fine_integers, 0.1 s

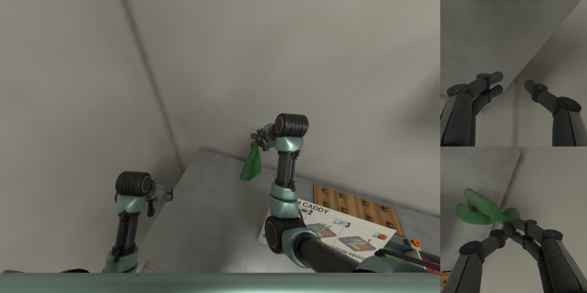R 587 -180 1175, 53 10 -84, 83 14 54, 0, tips 0 -10 146, 12 7 148, -12 4 147. L 383 252 1031, 21 0 -98, -17 98 -4, 32, tips 0 25 145, 12 -24 146, -12 -24 147. Base. Head 0 49. Camera 132 2 1655, 66 0 -75, 0 -100 0
58667,-17979,117490,17493,20763,6230,0,0,-1034,14560,1151,695,14774,-1151,352,14743,38261,25212,103094,-2620,29230,-267,3194,0,2515,14544,1152,-2380,14620,-1151,-2397,14674,0,0,0,2,8487

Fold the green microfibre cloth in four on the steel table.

58563,-18032,117512,17504,20754,6234,0,0,33,14116,1151,-267,14389,-1151,-553,14336,38168,25170,103121,-2622,29228,-269,3204,0,2535,14534,1152,-2389,14614,-1151,-2407,14668,1002,4807,-20,-4,8491
